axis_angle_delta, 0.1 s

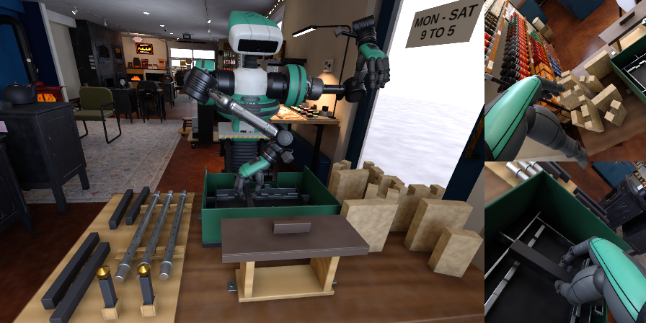R 501 -48 70, 1 1 -100, -1 -100 -1, 15, tips 16 34 124, 23 63 125, 6 63 125, -10 43 56, -22 42 51. L 353 363 425, 0 1 -100, -100 0 0, 96, tips 15 12 123, 21 -106 124, 4 -106 125, -13 -107 122, -28 -104 102. Base. Camera 1130 -158 455, -92 12 -38, 11 99 4

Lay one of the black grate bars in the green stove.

right position: -0.1 -0.2 -1.0; rotation: 0.60 -0.26 -0.76 0.5; gripper: 0.0; thumb: 0.2 2.3 -0.9; index: -0.1 -1.1 -0.4; middle: -0.1 -1.3 -0.6; ring: 0.0 0.0 0.0; little: 0.0 0.0 0.0
left position: -0.1 0.0 0.0
base: 0.0 0.0 0.0
